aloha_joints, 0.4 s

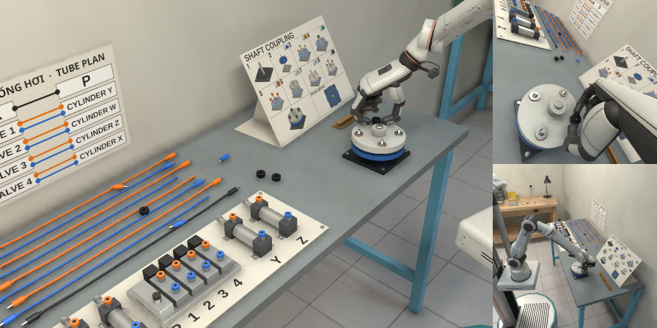R joints 8 21 109 38 52 -114, 616 52 74, 0 0 -100, 56 83 0, 15, tips 25 40 154, 26 90 156, 9 63 99, -14 59 88, -31 59 79. Torso joints 516. Base. Camera -411 1036 880, 73 -39 -56, -50 -87 -4
[0.144, 0.372, 1.904, 0.659, 0.902, -1.997, 0.11, 0.025, 0.040, 0.154, 0.026, 0.090, 0.156, 0.009, 0.063, 0.099, -0.014, 0.059, 0.088, -0.031, 0.059, 0.079, 0.516, 0.000, 0.000, 0.000]

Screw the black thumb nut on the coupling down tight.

[0.144, 0.372, 1.904, 0.659, 0.902, -1.996, 0.02, 0.011, 0.048, 0.153, 0.040, 0.080, 0.155, 0.009, 0.063, 0.099, -0.014, 0.059, 0.087, -0.030, 0.059, 0.078, 0.516, 0.000, 0.000, 0.000]
